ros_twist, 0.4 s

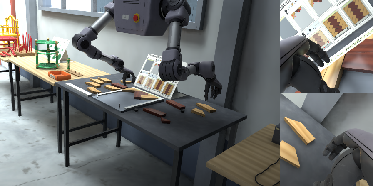R 292 -331 145, 0 0 -100, 100 0 0, 56, tips 15 11 124, 24 82 125, 5 82 125, -11 40 66, -27 38 59. L 204 292 89, 18 -2 -98, -98 6 -18, 57, tips 15 -11 125, 24 -83 125, 5 -83 125, -11 -40 66, -27 -38 60. Base. Camera -1049 -1079 613, 67 67 -30, 72 -69 7

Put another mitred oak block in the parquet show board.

right_twist: {linear: {x: 0.000, y: 0.000, z: 0.000}, angular: {x: 0.00, y: 0.00, z: 0.00}}
right_gripper: {position: 0.056}
right_thumb: {thumb_x: 0.000, thumb_y: 0.000, thumb_z: 0.000}
right_index: {index_x: 0.000, index_y: 0.000, index_z: 0.000}
right_middle: {middle_x: 0.000, middle_y: 0.000, middle_z: 0.000}
right_ring: {ring_x: 0.000, ring_y: 0.000, ring_z: 0.000}
right_little: {little_x: 0.000, little_y: 0.000, little_z: 0.000}
left_twist: {linear: {x: -0.007, y: 0.108, z: 0.010}, angular: {x: -0.01, y: 0.04, z: 0.91}}
left_gripper: {position: 0.057}
left_thumb: {thumb_x: 0.000, thumb_y: 0.000, thumb_z: 0.000}
left_index: {index_x: 0.000, index_y: 0.000, index_z: 0.000}
left_middle: {middle_x: 0.000, middle_y: 0.000, middle_z: 0.000}
left_ring: {ring_x: 0.000, ring_y: 0.000, ring_z: 0.000}
left_little: {little_x: 0.000, little_y: 0.000, little_z: 0.000}
cmd_vel: {linear: {x: 0.000, y: 0.000}, angular: {z: 0.000}}
